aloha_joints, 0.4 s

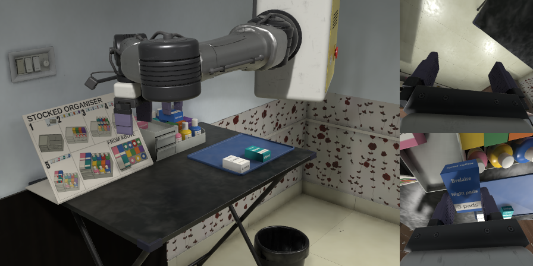R joints 63 55 -83 95 74 -77 63, 512 -342 932, -1 1 -100, -39 -92 0, 49. L joints 98 81 -101 138 88 -87 57, 331 342 1109, 0 0 -100, 0 -100 0, 94. Torso joints 437. Base. Camera -176 1343 1467, 31 -89 -33, -95 -32 -1
[1.707, 1.410, -1.766, 2.417, 1.540, -1.516, 1.003, 1.00, 1.102, 0.963, -1.446, 1.651, 1.292, -1.335, 1.108, 0.53, 0.437, 0.000, 0.000, 0.000]

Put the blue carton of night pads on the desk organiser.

[1.707, 1.411, -1.766, 2.418, 1.540, -1.515, 1.004, 1.00, 1.149, 0.815, -1.411, 1.354, 1.326, -1.365, 0.946, 0.51, 0.437, 0.000, 0.000, 0.000]
